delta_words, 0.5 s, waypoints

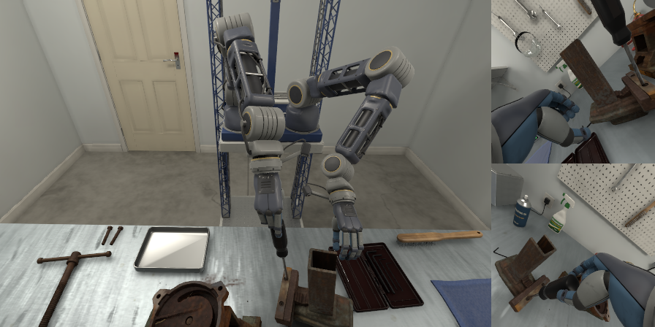R 71 412 365, 21 98 -5, -15 -2 -99, 14, tips 12 21 104, 13 58 105, 5 38 53, -9 36 47. L 237 537 396, -8 90 -42, -8 42 91, 30, tips 13 -18 105, 18 -61 105, 3 -60 105, -10 -61 102. Camera 667, 0 57 82, 100 0 0

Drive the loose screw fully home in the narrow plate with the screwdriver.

R left 2 down 4 near 1 tipaway 10 cw 54 tipright 1 close 14t504533486i506466483m500500500r500500500 L up 1 open 1t500500499i500499500m500500500r500500500
